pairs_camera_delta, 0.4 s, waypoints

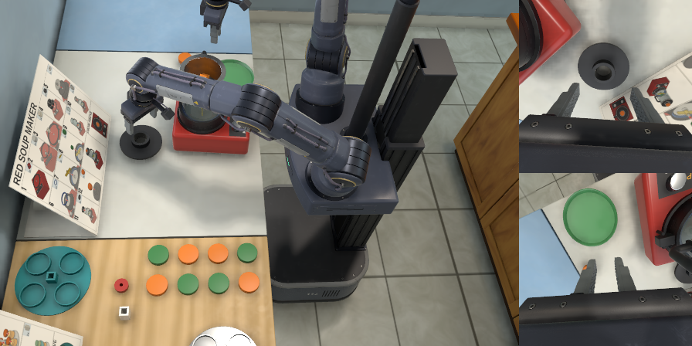R -133 -419 1567, -9 55 83, -21 81 -55, 27. L -334 -146 1458, -23 42 88, -66 59 -46, 76. Base. Camera 2168, 9 -54 -83

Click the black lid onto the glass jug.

R: position x=-1 y=+4 z=+2 rotation rx=+0.1 ry=-0.1 rz=+0.1 | L: position x=-24 y=+22 z=+74 rotation rx=-0.6 ry=+0.4 rz=-0.4 | base forward=+0 left=+0 turn_left=+0.0
